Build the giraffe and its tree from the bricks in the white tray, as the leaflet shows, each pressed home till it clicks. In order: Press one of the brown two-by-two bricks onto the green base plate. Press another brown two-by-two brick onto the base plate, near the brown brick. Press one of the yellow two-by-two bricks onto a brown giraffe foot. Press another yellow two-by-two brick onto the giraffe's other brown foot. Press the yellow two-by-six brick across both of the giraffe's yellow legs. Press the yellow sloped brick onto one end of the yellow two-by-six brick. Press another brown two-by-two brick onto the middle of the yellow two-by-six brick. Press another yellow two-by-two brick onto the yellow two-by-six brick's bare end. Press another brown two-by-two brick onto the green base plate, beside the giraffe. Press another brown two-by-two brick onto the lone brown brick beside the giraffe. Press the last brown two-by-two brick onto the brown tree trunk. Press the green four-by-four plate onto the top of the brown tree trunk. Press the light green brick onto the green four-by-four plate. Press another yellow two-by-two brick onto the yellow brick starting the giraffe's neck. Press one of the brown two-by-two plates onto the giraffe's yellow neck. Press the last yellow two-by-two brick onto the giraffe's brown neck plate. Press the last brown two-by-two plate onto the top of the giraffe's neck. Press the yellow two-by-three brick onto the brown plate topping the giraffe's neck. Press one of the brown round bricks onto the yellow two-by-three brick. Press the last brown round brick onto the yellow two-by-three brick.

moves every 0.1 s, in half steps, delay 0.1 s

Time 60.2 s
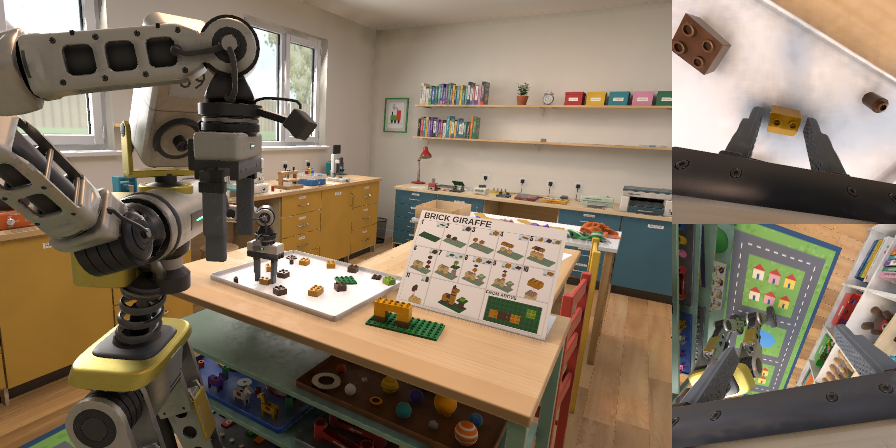C512 R469534384500600500494500400110e399494373 L446624604500600500408500539047e375560593

L500500500500500500460
hold
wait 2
L500474500
L504448495e502494501
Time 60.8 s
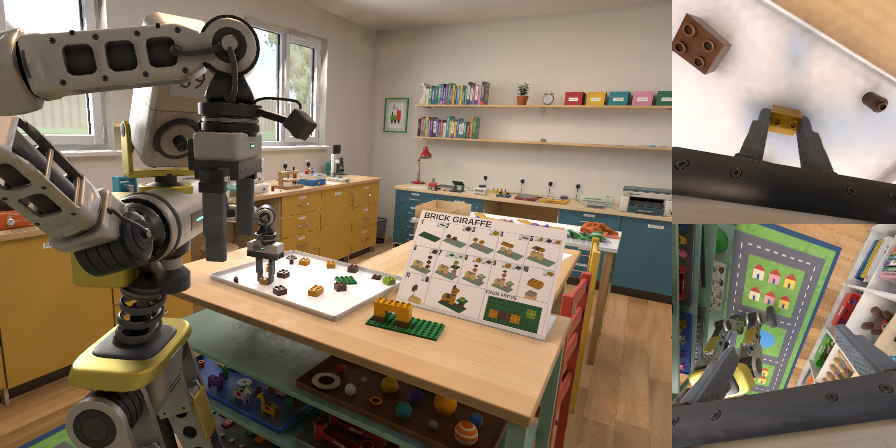C512 R469534384500600500494500400110e399494373 L446624604500600500408500539030e375560593

L525440480500490500500e521496516
L551444462500480500500e548496533
L565458453499472502500e564500542
L570474450499466502500e575496544
